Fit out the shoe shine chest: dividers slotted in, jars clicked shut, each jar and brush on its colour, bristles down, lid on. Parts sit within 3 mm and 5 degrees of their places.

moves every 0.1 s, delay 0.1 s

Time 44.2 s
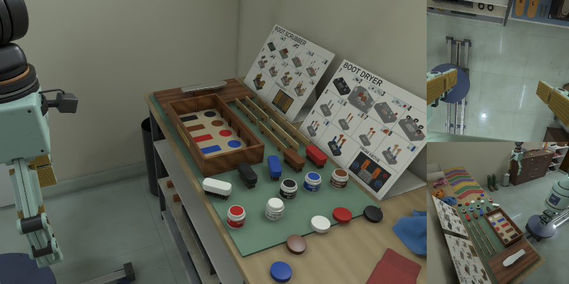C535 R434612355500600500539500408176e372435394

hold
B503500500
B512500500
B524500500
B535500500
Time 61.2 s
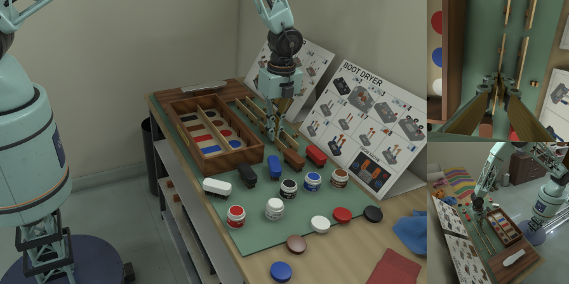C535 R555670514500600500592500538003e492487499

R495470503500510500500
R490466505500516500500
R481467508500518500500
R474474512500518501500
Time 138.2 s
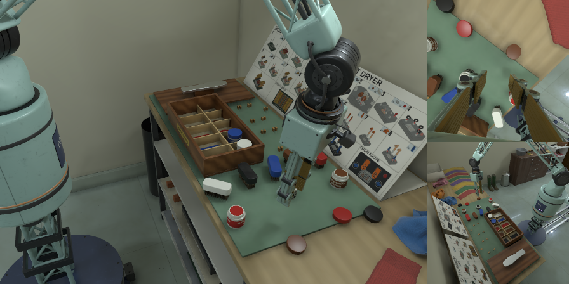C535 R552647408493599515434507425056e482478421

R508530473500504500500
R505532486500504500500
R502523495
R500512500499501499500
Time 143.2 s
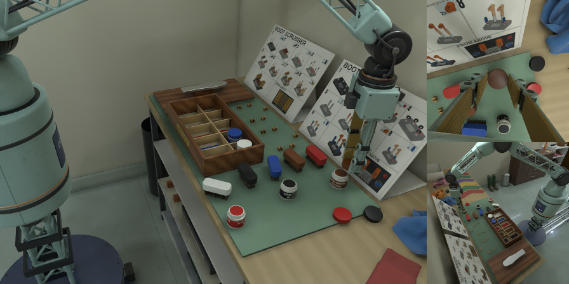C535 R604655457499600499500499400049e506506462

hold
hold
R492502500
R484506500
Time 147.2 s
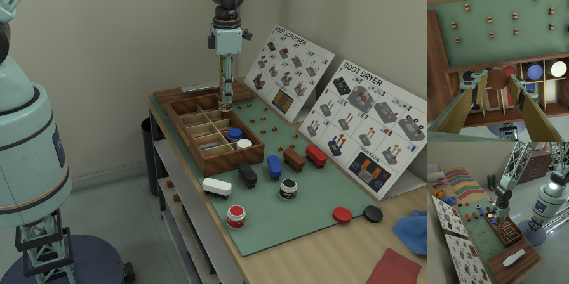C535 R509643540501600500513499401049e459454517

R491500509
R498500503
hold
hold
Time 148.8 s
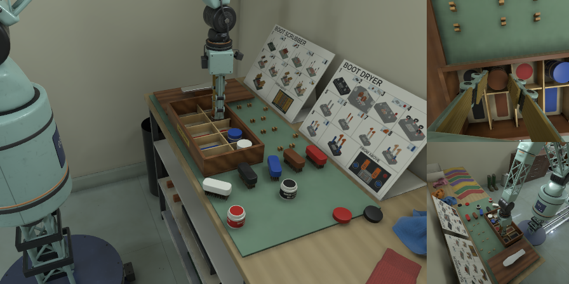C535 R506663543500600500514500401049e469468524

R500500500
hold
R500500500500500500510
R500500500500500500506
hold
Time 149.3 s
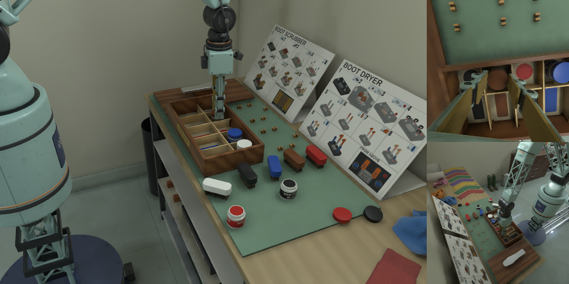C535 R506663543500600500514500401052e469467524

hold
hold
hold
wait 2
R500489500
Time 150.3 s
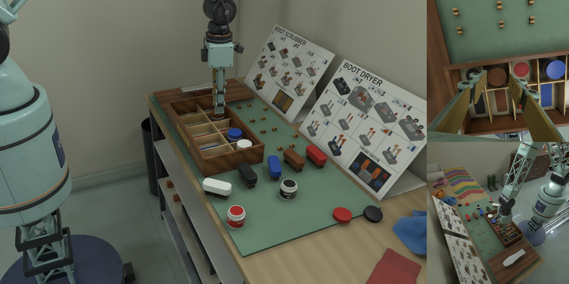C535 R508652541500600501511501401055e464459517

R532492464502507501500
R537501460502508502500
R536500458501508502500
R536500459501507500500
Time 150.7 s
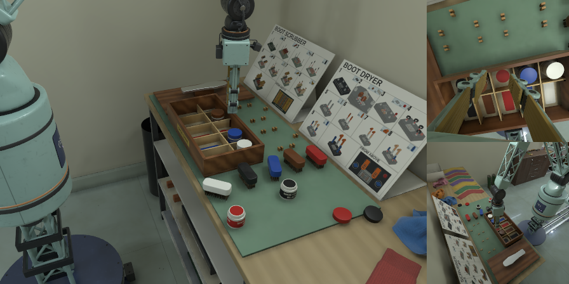C535 R522648525497600504500504400055e471461502

R536501459501507500500
R535501460501507500500
R536500460500508500500
R535500460500508500500
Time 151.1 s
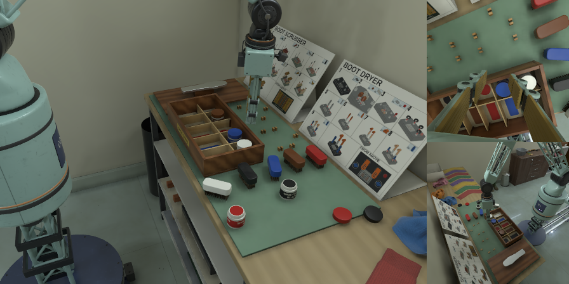C535 R538648508496600507490507401055e479465488

R535501460501507500500
R536501459501507500500
R536500460500507500500
R536501461500507500500
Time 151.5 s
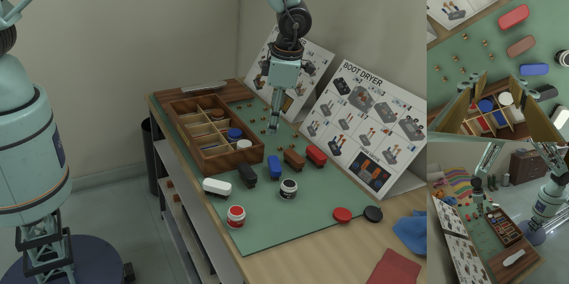C535 R554648490495599510478509403055e486472475

R536500460501508500500
R535501459501508500500
R536500460500507500500
R536501461500507500500
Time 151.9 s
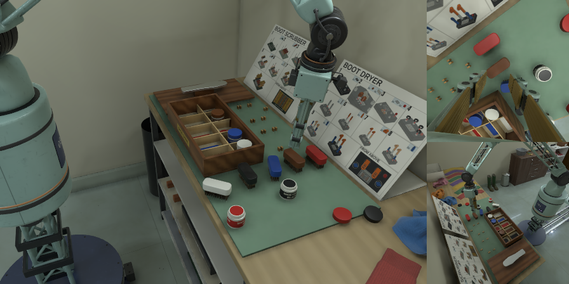C535 R569648472493599512467510406055e493482463

R535501460501507500500
R535501460501507500500
R536501460501507500500
R536502461500508500500
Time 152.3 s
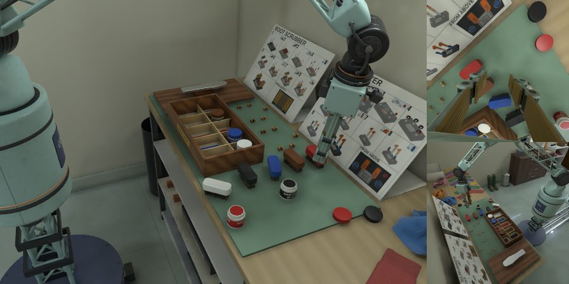C535 R585648455492599515457510410055e499495451

R536504460500508500500
R536506461501507500500
R535510461501507500500
R534516463501507500500
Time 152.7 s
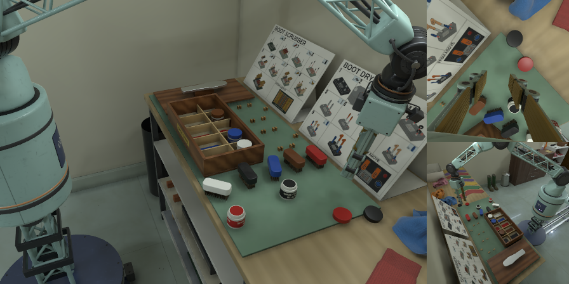C535 R601649437491598518447510416055e507514439

R530520468500507499500
R521523479500506499500
R511520490500504499500
R505513497
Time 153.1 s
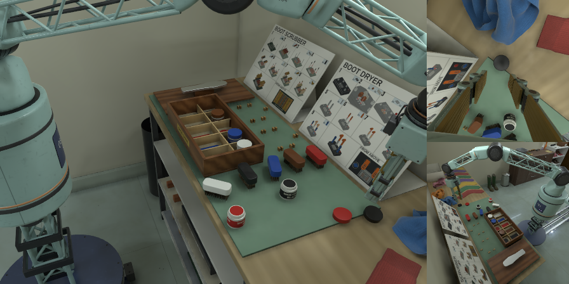C535 R611657425490598520440510421055e511536433

hold
hold
hold
R500508501500500499510
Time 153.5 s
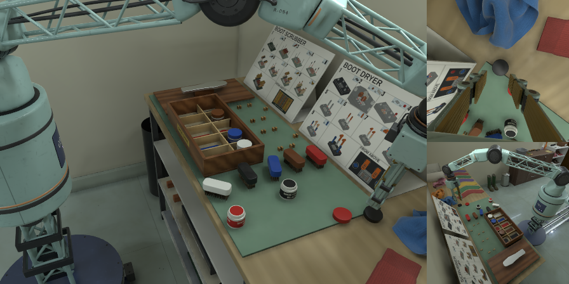C535 R612660425491598520439510421055e511535433

R501515501
R501525501
R500530501
R500527501
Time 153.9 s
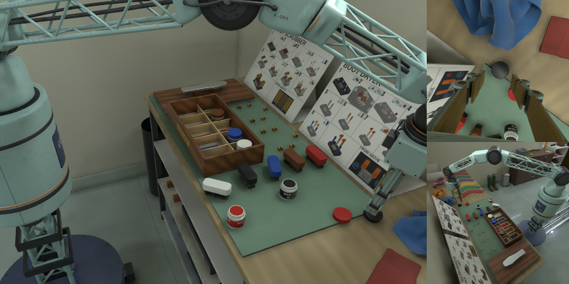C535 R612667425492598520439511421065e513541433

R500518500
R500508500
hold
hold
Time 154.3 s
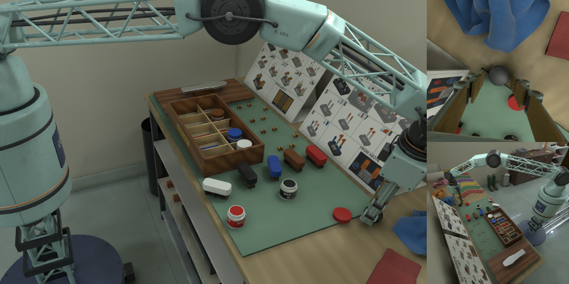C535 R612674426492598520439511421065e513545432

hold
hold
R500500500500500500460
R500500500500500500460
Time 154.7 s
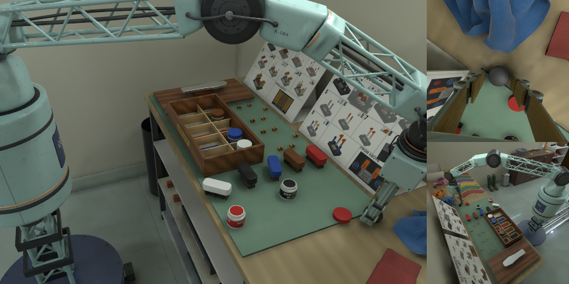C535 R612674426492598520439511421065e513544432

R500500500500500500460
R500500500500500500460
R500500500500500500460
R500500500500500500490
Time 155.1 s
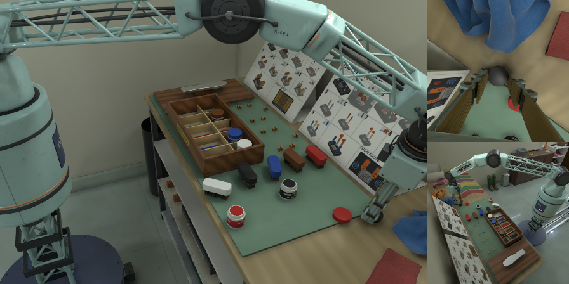C535 R612674426492598520439511421049e513544432

R500500500500500500490
R500500500500500500490
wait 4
R499490500499499500500
R497480501499498499500
R489472504498495498500
R481472507497492498500
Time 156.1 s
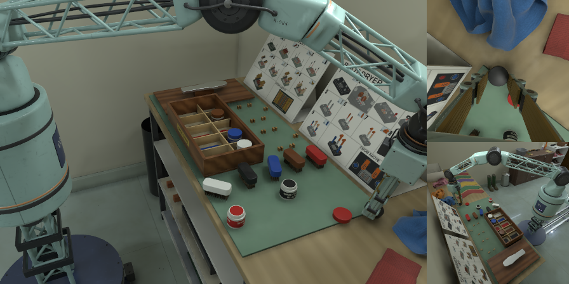C535 R610667426494598518442511419049e511534434

R472474511496490498500
R465479513496489498500
R459485516496488498500
R456488517496488499500
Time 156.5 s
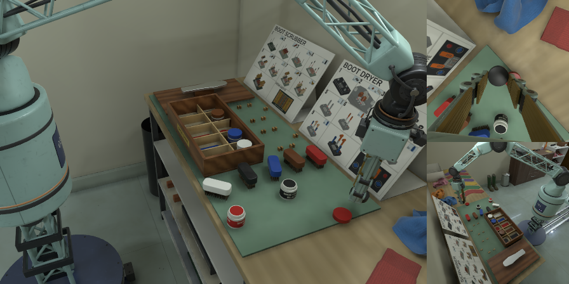C535 R596658432498599512457510410049e503506439

R454491518495487500500
R453494518495487500500
R453496518495487500500
R455497517496488500500
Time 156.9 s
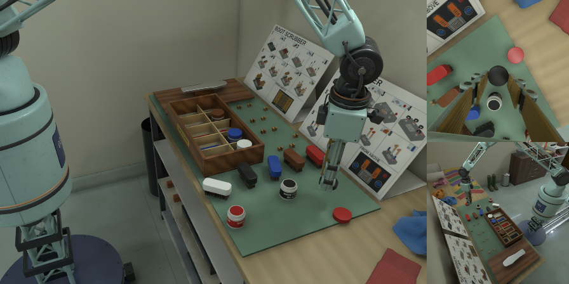C535 R575655439501600504475504403049e494485447

R461499515496490501500
R471499512497492502500
R484500507498495502500
R494501502
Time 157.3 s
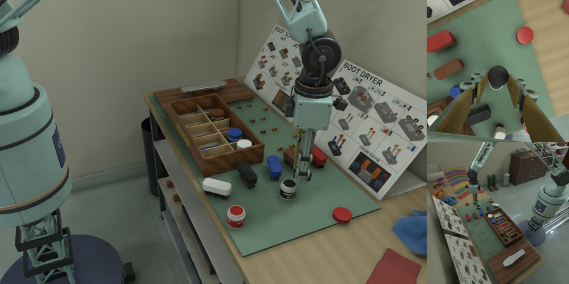C535 R562655444501600499487500401049e489477453

hold
hold
R500500500
R496501501
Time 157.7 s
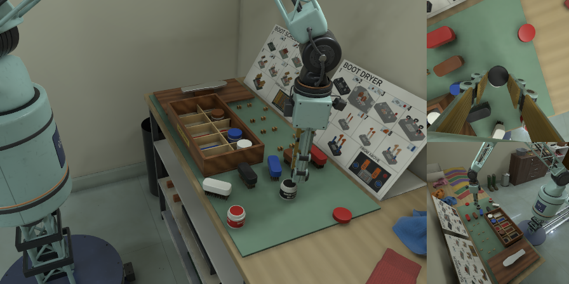C535 R562655444500600500487500401049e489477453

R488503502
R485509502
R487518502
R493522501
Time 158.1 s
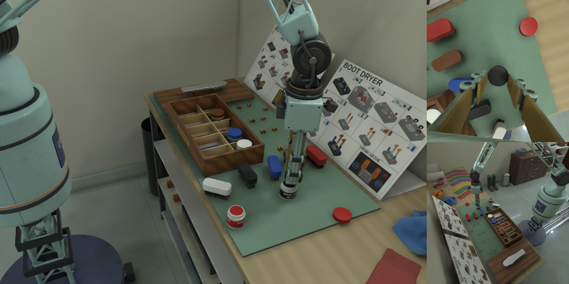C535 R556659445501600500487500401049e489477453

R497518500
R500512500
R500510500
R500511500
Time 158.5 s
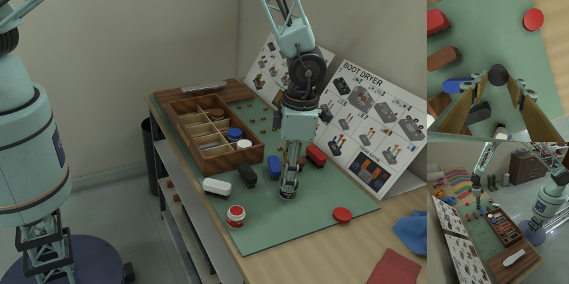C535 R556664445500600500487500401049e491481453

hold
hold
hold
R500507500
R500508500
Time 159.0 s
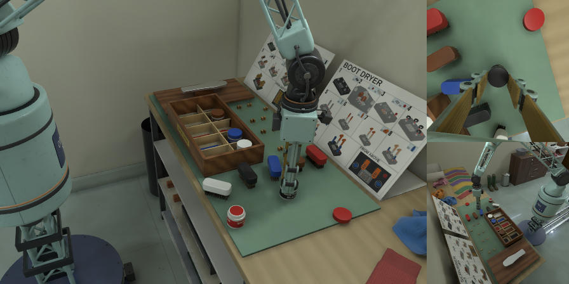C535 R556665445501600500487500401049e492482452

R500509500
hold
R499507500
hold
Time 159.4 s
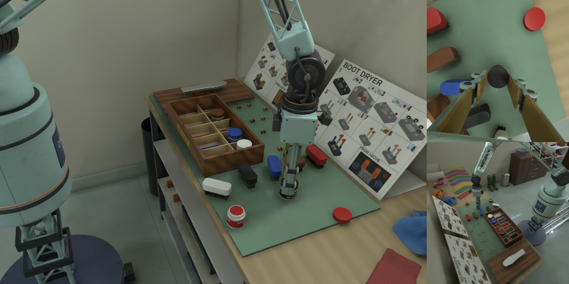C535 R556666445501600500487500401048e492482452

hold
hold
R499508500
R499509500
R499510500
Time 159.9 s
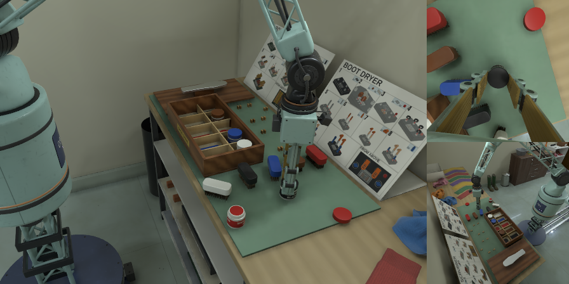C535 R556667445501600500487500401049e493483452

R499510500
hold
hold
hold
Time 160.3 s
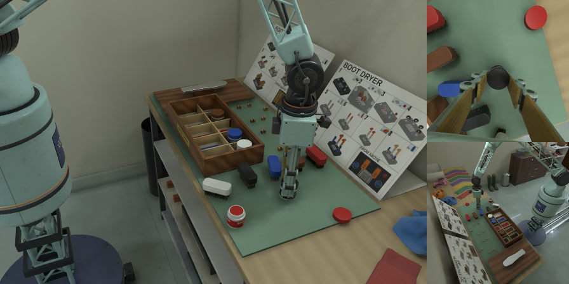C535 R556668445501600500487500401048e493484452

R500503500
R500501500500500500500
R500500500
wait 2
R500500500500500500511
hold
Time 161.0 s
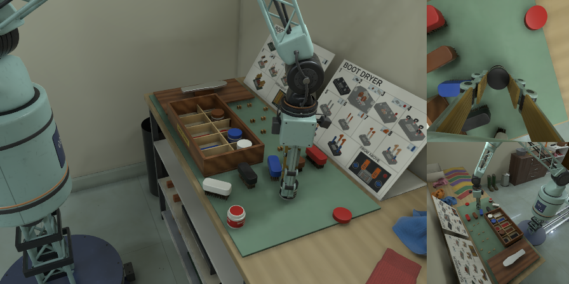C535 R556668445501600500487500401048e493483452

hold
hold
hold
hold
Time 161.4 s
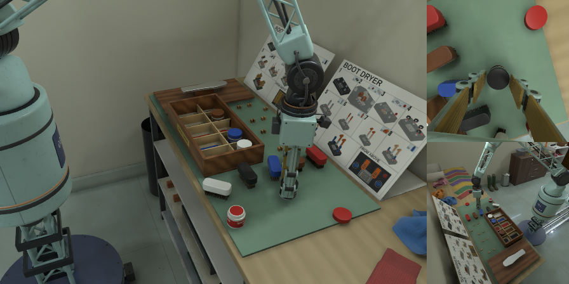C535 R556668445501600500487500401059e493483452

R500494500
R500481500
R502476500
R505482499
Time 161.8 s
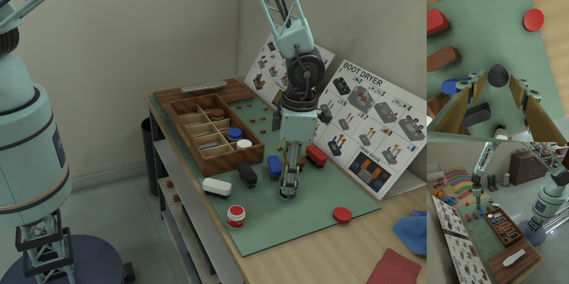C535 R556662445501600499487500401059e490479453

R506492499501500501500
hold
hold
hold
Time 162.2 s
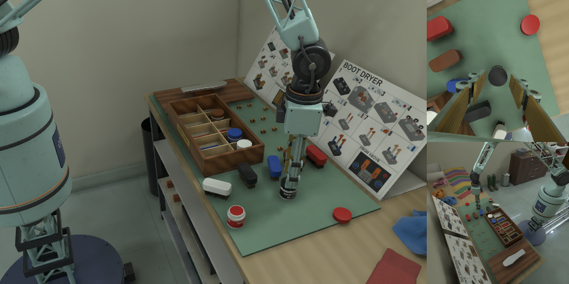C535 R557660445500600500487500401059e490478452

hold
R500500500500500500461
hold
hold
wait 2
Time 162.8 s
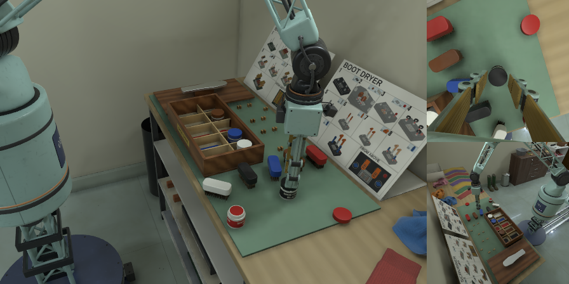C535 R557660445500600500487500401039e490478452

hold
hold
hold
R500503500
R500508499
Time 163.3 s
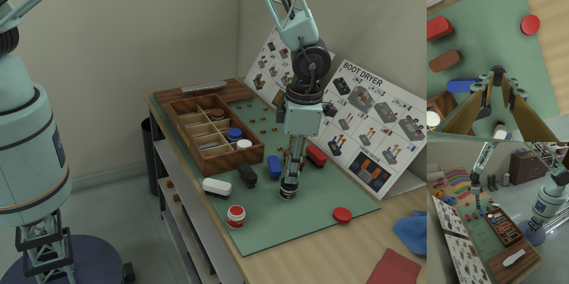C535 R557660445500600500487500401020e490479452

R501511499
R501512500
R500514500
R500518500
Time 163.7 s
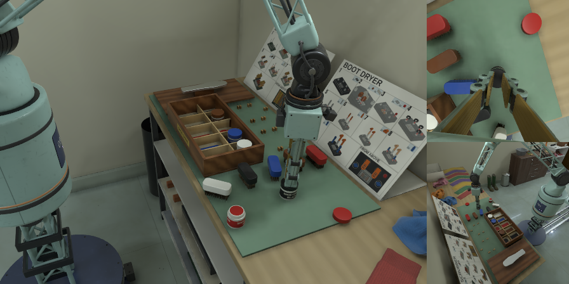C535 R557662445500600500487500401020e491481452

R500520500
hold
R500516500
R500509500
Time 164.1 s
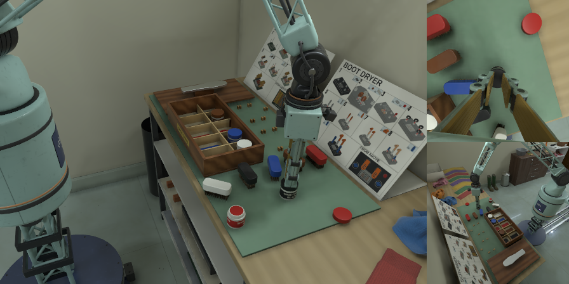C535 R557663445500600500487500401021e491481452

R500501500499500500497
R500494500499500500490
R500490500500500500490
R500492500
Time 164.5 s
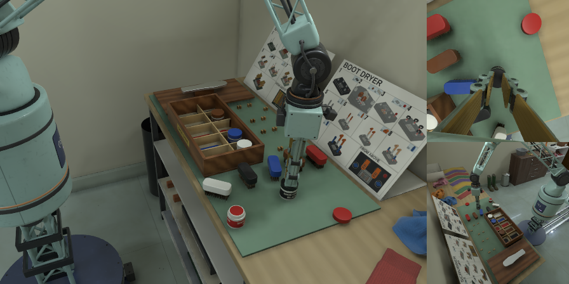C535 R557661445500600500487500401016e490479452

R500498500500500500509
hold
hold
hold
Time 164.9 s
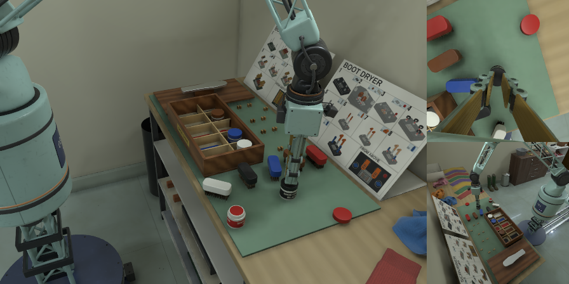C535 R557660445500600500487500401020e490479452

hold
R500500500500500500540
R500500500500500500540
R500500500500500500533
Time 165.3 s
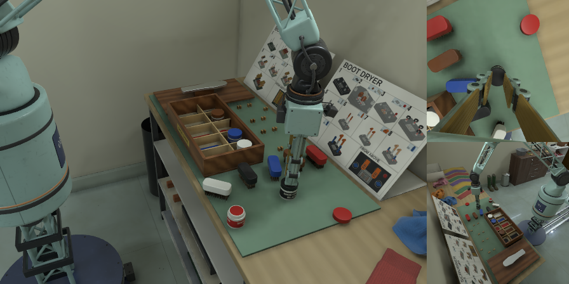C535 R557660445500600500487500401043e490479452

hold
hold
hold
R499503500
R497507501
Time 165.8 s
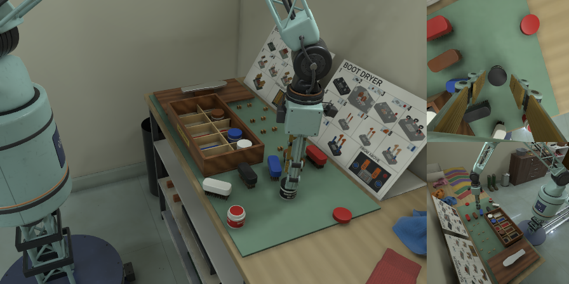C535 R557660445500600500487500401062e490479452

R496510501
R496510501
R497508501
R498504500
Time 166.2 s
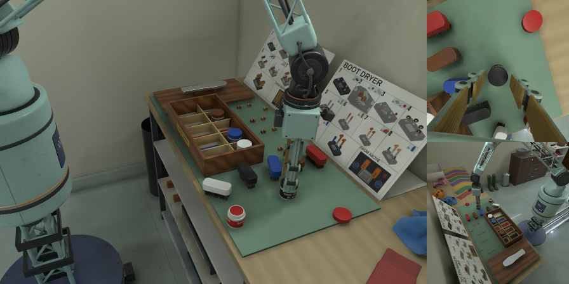C535 R556664445500600500487500401062e491481452

hold
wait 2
R500500500500500500460
R500500500500500500460
R500500500500500500460
